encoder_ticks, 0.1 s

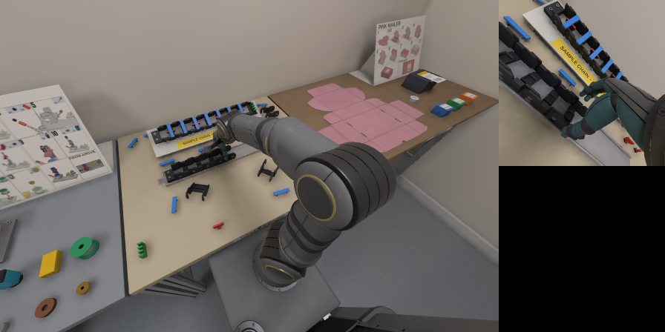R joints -40 -10 -38 124 -15 27 11, 457 6 896, -1 0 -100, 100 -1 -1, 65, tips 12 0 105, 18 78 105, 3 78 105. Torso joints 409. Base. Head -27 52. Camera 6 124 1375, 55 -29 -78, -46 -89 0
1592,1936,1612,3464,1883,2357,2177,65,12,0,105,18,78,105,3,78,105,409,0,0,2048,1737,2636

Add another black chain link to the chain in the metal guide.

1643,1911,1680,3454,1798,2415,2319,70,12,-2,105,18,80,105,3,80,105,409,0,0,2048,1737,2636
